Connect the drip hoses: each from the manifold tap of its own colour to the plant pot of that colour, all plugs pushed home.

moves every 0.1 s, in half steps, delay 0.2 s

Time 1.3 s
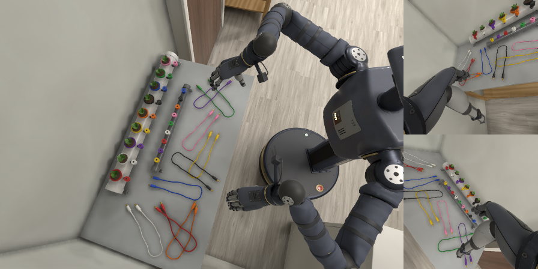C571 R517691365500600500400500492096t515488623i521606624m504606625r487607622l472604602e571676435 L530713263500600500600500508096t515512623i521394624m504394625r487393622l472396602e599703209

hold
R500496500 L500496500
R500488500e500488500 L500488500e500488500
R500476500e500476500 L500476500e500476500
R502466500e500466500 L502466500e500466500
R502456500e500460500 L502456500e498460500
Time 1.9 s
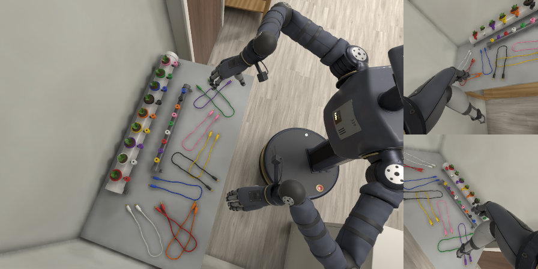C571 R517688365500600500400500492096t515488623i521606624m504606625r487607622l472604602e571674435 L530710263500600500600500508096t515512623i521394624m504394625r487393622l472396602e599700209

R500450500e500454498 L500450500e496456502
R500454500e500456498 L500454500e498458502
R500460500e500460500 L500460500e500460500
R500460500e500462500 L500460500e500460500
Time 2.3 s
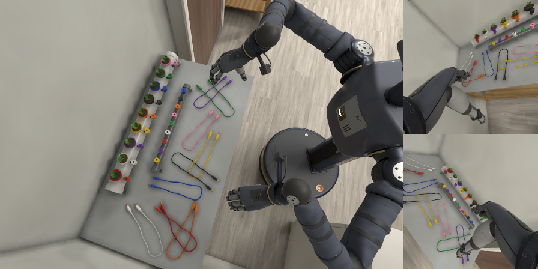C571 R517679365500600500400500492096t515488623i521606624m504606625r487607622l472604602e571665435 L530701263500600500600500508096t515512623i521394624m504394625r487393622l472396602e598691209

R500462500e500462500 L500460500e500460500
R502464500e500464502 L500462502e500462500
R500462500e500460502 L500462502e500460500
R500458502e500458500 L502458500e502458500
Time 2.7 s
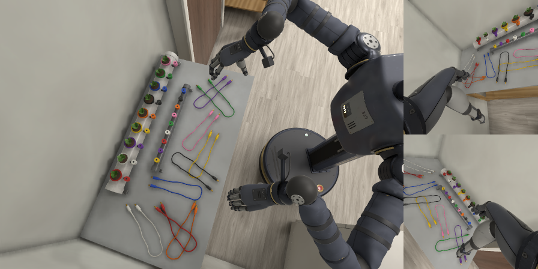C571 R517670365500600500400500492096t515488623i521606624m504606625r487607622l472604602e571657435 L530692263500600500600500508096t515512623i521394624m504394625r487393622l472396602e598683209

R500456502e500456500 L502456500e502456500
R502454500e500454500 L500454500e500454500
R500452500e500452500 L500452500e500454500
R500452500e500454500 L500454500e500454500
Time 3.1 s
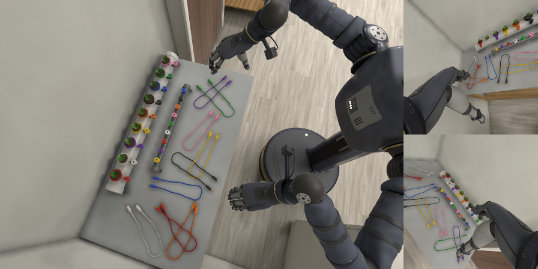C571 R517661365500600500400500492096t515488623i521606624m504606625r487607622l472604602e571647435 L530683263500600500600500508096t515512623i521394624m504394625r487393622l472396602e598673209

R500456500e500456500 L500456500e500456500
R500456500e500456500 L500456500e500456500
R500456500e500456500 L500456500e500456500
R500458500e500458500 L500458500e502458500
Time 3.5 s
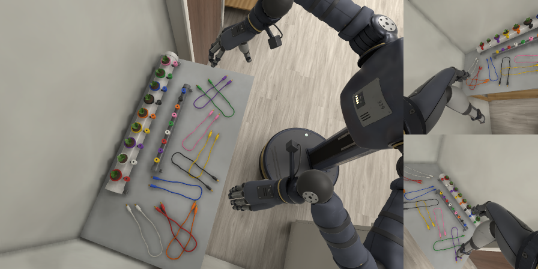C571 R517651365500600500400500492096t515488623i521606624m504606625r487607622l472604602e571637435 L530673263500600500600500508096t515512623i521394624m504394625r487393622l472396602e598664209

R502468500e500462502 L502466500e504460498
R502478500e502472504 L502478500e504472498
L500492500e502490500
Le500498500
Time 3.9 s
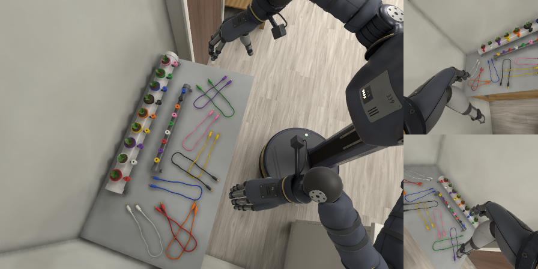C571 R517644365500600500400500492096t515488623i521606624m504606625r487607622l472604602e571629435 L530666263500600500600500508096t515512623i521394624m504394625r487393622l472396602e599656209

hold
hold
hold
hold
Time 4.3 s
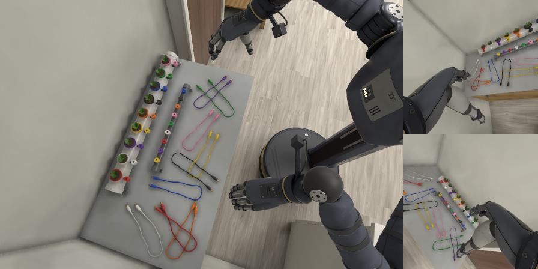C571 R517644365500600500400500492096t515488623i521606624m504606625r487607622l472604602e571629435 L530666263500600500600500508096t515512623i521394624m504394625r487393622l472396602e599656209

R500498500 Li499500500m500505500r500501500
Li497500500m500529496r500518501l500505503
Li496500500m501553477r500547490l503533506
Li495500500m502552460r502562461l507560489
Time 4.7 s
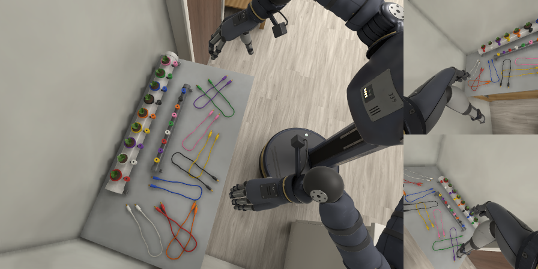C571 R517644365500600500400500492096t515488623i521606624m504606625r487607622l472604602e571629435 L530666263500600500600500508096t515512623i520394624m504403625r488398622l472397603e599655209

Lm502531456r503544450l507557460
Lm501511471r502518458l502529455
Ll501505469
Ll501500491
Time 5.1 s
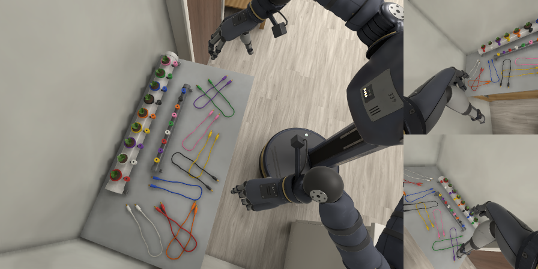C571 R517644365500600500400500492096t515488623i521606624m504606625r487607622l472604602e571629435 L530666263500600500600500508072t515512623i515395624m506456578r490459574l478462571e599655209

Lr500500497l501500496
hold
Rm500498500
Ri498500500m500481499r500489501l500498501
Ri496500500m500456485r500458494l502476507
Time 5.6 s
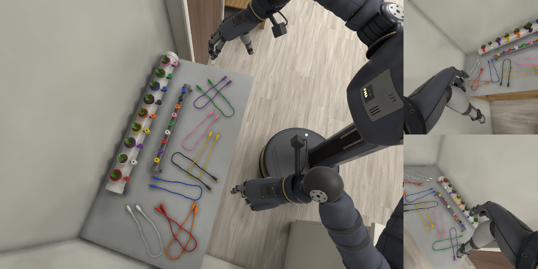C571 R517644365500600500400500492096t515488623i521606624m504606625r487607622l472604602e571629435 L530666263500600500600500508071t515512623i515395624m506457574r490460566l479461560e599655209

Ri495500500m502445462r502437467l506446496
Rm502459456r503449447l507439468
Ri498500500m502482469r502477457l505461455
Rl501489465
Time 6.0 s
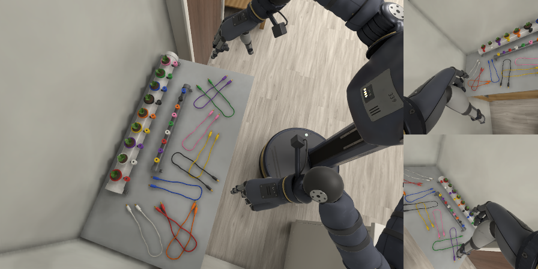C571 R517644365500600500400500492073t515488623i516605624m505548591r489543591l477550598e571629435 L530666263500600500600500508071t515512623i515395624m506457574r490460566l479461560e599655209

Rm500499494r500500496l500500486
Rm500500495r500500498l500502495
Rr500500498l500501497
Rr500500498
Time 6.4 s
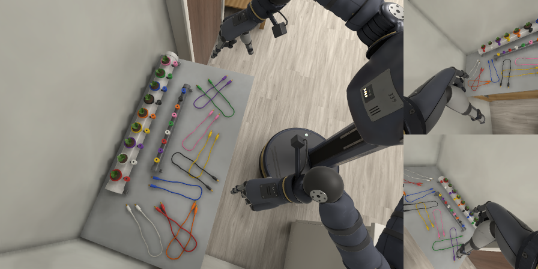C571 R517644365500600500400500492072t515488623i516605624m506543576r490540570l478539563e571629435 L530666263500600500600500508071t515512623i515395624m506457574r490460566l479461560e599655209

R502502498498500498500r500500498l501500498
R506508492494498496500r500500498
R509512486490496492500
R515518479484494489500r500501499
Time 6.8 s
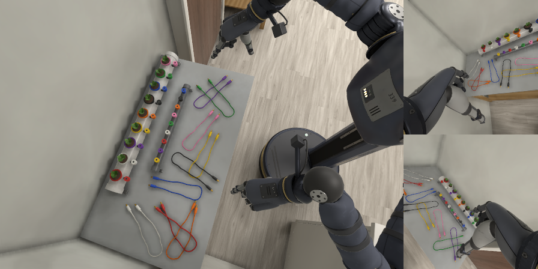C571 R518644364501600498400501491072t515488623i515605624m506544574r490540568l479539560e571630435 L530666263500600500600500508071t515512623i515395624m506457574r490460566l479461560e599655209

R521522475479494485500r500501499
R527522469475494483500e504520512
R533522463469494477500e504518510
R538522459463492473500e507526514
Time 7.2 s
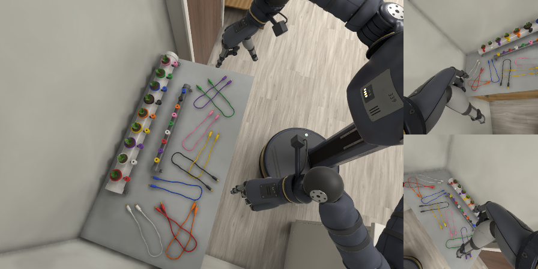C571 R522649359512598484401510486072t515488623i515605624m506544574r490540567l479539560e571633437 L530666263500600500600500508071t515512623i515395624m506457574r490460566l479461560e599655209

R542518456459494470500e509532518
R548510456457496466500e509532516
R552502456452496460500e511538518
R554490456448498456500e515540521
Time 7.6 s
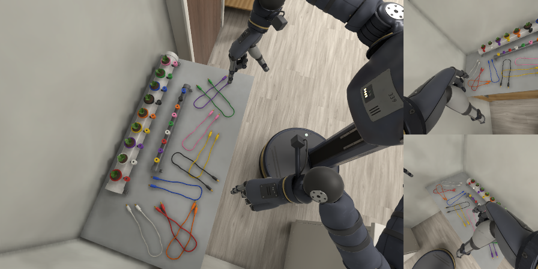C571 R532652348534584458406526477072t515488623i515606624m506544574r490540566l479539560e572639440 L530666263500600500600500508071t515512623i515395624m506457574r490460566l479461560e599655209

R555478460444502450500e517538521
R551466466442506446500e521542523
R543454474442508440500e521544521
R531442485439510434500e525540523
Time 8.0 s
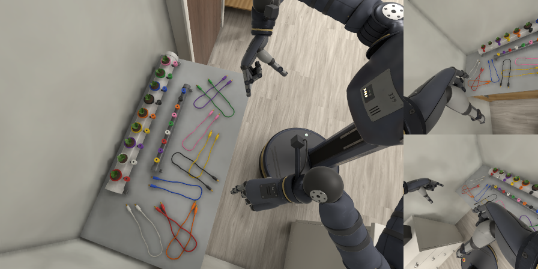C571 R545646338556545431419545463072t515488623i515606624m506544574r490540566l479539560e576648444 L530666263500600500600500508071t515512623i515395624m506457574r490460566l479461560e599656209

R518434497439514430500e529542523
R502430510441516424500e531540523
R485432525441518420500e535538525
R467438537443518416500e537538525
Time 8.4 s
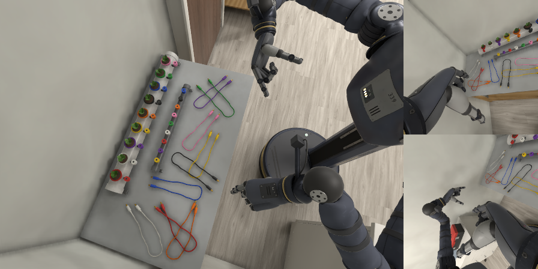C571 R549630337556481419442562446072t515488623i515606624m506544574r490540566l479539560e581656449 L530666263500600500600500508071t515512623i515395624m506457574r490460566l479461560e599655209

R448450550445520412500e539534525
R434466561446522408500e541532522
R423488569448522406500e543526524
R417510575450520404500
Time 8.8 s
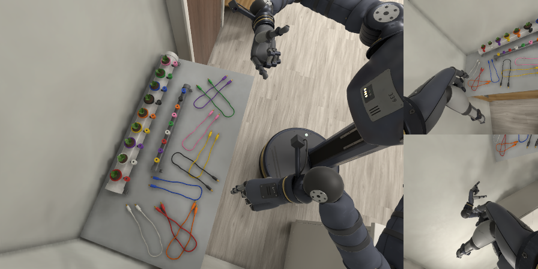C571 R537617347512427433474563427072t515488623i515606624m506544574r490540566l479539560e589663454 L530666263500600500600500508071t515512623i515395624m506457574r490460566l479461560e599655209

R415536577454520402500
R419560577458520402500
R431582573460520401500
R445602568462520401500
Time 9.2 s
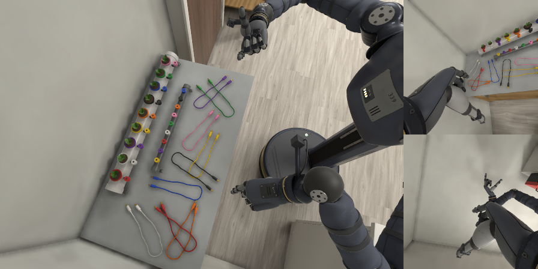C571 R516624365447424463501543410072t515488623i515606624m506544574r490540566l479539560e599667459 L530666263500600500600500508071t515512623i515395624m506457574r490460566l479461560e599656209

R460618562464518403500
R476630557468518403500e539492519
R494638552472518403500e537492517
R514642546476518405500e535494515
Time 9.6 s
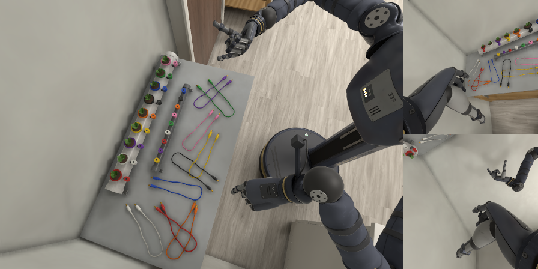C571 R505650380404474488509513401072t515488623i515606624m506544574r490540566l479539560e607667463 L530666263500600500600500508071t515512623i515395624m506457574r490460566l479461560e599656209

R532640541479520409500e531490513
R547634536481518411500e526486511
R563624532485516413500e526488511
R575608527489516416500e522488509
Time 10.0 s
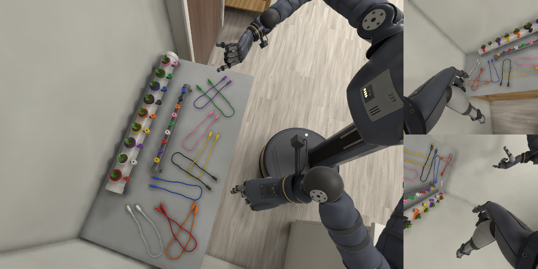C571 R511683389408540500498494400072t515488623i515606624m506544574r490540566l479539560e614665466 L530666263500600500600500508071t515512623i515395624m506457574r490460566l479461560e599655209

R585594523491514422500e520484509
R587578517491512430500e516482507
R587562513492510436500e516490505
R582546509494508442500
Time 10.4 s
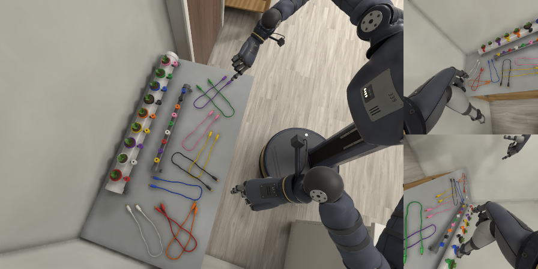C571 R530706394445584503483492402072t515488623i515606624m506544574r490540566l479539560e619662468 L530666263500600500600500508071t515512623i515395624m506457574r490460566l479461560e599656209

R576534507496506448500
R568524505496506454500
R558518504497504462500
R548512502497502470500
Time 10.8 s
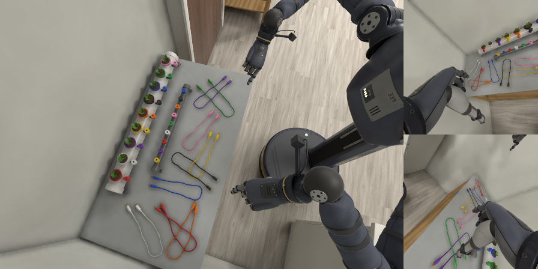C571 R548714396481598501475496403072t515488623i515606624m506544574r490540566l479539560e621659469 L530666263500600500600500508071t515512623i515395624m506457574r490460566l479461560e599656209

R536506501499502476500
R524504501499502484500
R512502500
R504500500500500498500
